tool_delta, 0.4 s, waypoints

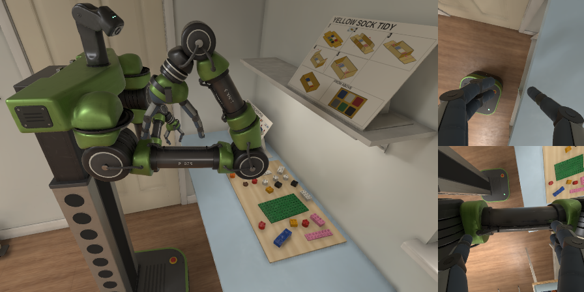R -114 305 543, 0 100 0, 99 0 15, 126, tips 0 -75 146, 12 74 147, -12 74 147. L -275 810 1328, 0 100 0, 93 0 38, 54, tips 0 36 145, 12 -35 146, -12 -35 146. Base. Camera 1699, 1 54 84, 100 -2 0

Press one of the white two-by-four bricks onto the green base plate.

R500501500500500500500 L500500500500500500501t500500500i500500500m500500500 B515498359
